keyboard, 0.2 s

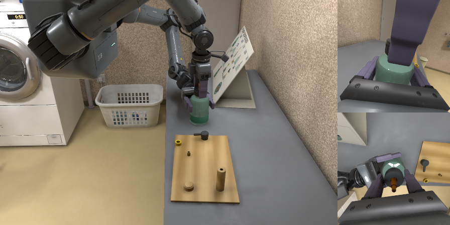R 110 516 1038, 0 100 0, 20 0 -98, 57. L 115 573 1018, 24 7 -97, -97 0 -24, 79. Base. Camera 1454, -1 51 86, 100 2 0

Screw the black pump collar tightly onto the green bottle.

R> q24 L> x10
